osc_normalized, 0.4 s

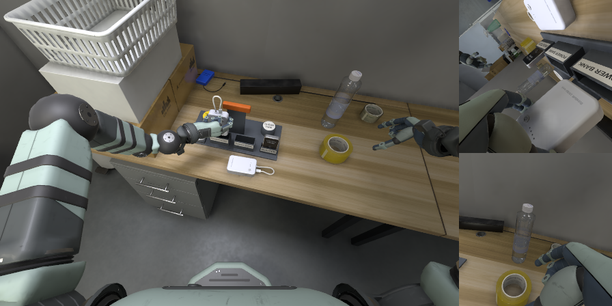R 475 -402 983, 28 50 -82, 86 -50 -1, 48, tips 12 -2 105, 12 81 105, 5 37 62, -9 34 55. L 622 37 892, 94 -26 -22, 26 97 0, 61, tips 14 -3 105, 20 -77 106, 6 -77 105, -8 -36 47. Base. Head 0 56. Camera 127 -1 1423, 55 0 -83, 0 -100 0

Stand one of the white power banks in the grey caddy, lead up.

[-0.002, -0.001, 0.001, 0.000, 0.000, 0.000, -0.18, 0.000, 0.000, 0.000, 0.000, 0.000, 0.000, 0.000, 0.000, 0.000, 0.000, 0.000, 0.000, 0.018, -0.006, -0.017, 0.015, -0.002, -0.014, -0.15, 0.000, 0.000, 0.000, 0.000, 0.000, 0.000, 0.000, 0.000, 0.000, 0.000, 0.000, 0.000, 0.000, 0.000, 0.000, 0.000, 0.000]
